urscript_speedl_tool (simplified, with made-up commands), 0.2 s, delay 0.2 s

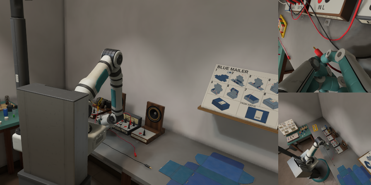R -214 726 1429, -49 59 65, -2 73 -68, 24, tips 0 24 110, 3 -3 140, -16 -19 81, -9 7 144, -15 -6 146. Base. Camera 787, 3 30 95, 100 -9 0

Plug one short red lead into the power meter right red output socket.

speedl(in_tool([-0.042, -0.028, -0.070, -0.15, 0.13, -0.72]), a=5)
rq_move(241)
set_thumb([0.000, 0.000, 0.000])
set_index([0.000, 0.000, 0.000])
set_middle([0.000, 0.000, 0.000])
set_ring([0.000, 0.000, 0.000])
set_little([0.000, 0.000, 0.000])
set_base([0.000, 0.000, 0.00])
